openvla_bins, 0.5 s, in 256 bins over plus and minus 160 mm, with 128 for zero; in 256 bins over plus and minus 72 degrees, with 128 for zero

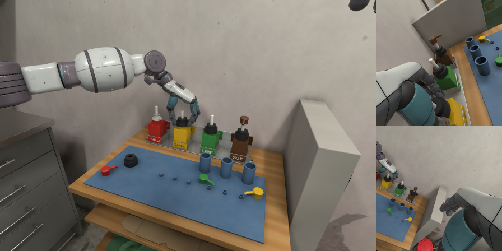R 175 -122 172, -2 90 44, 46 -39 80, 119, tips 21 -14 152, 30 130 154, 6 130 155. L -21 -18 829, -2 89 45, -100 -3 2, 41, tips 22 -24 153, 30 -85 154, 5 -85 155. Camera 472, 2 -90 -44

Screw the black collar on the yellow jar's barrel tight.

128 128 128 128 128 128 255 128 128 128 128 128 128 128 128 128 128 129 129 127 167 147 57 126 128 128 128 128 129 128 128 128
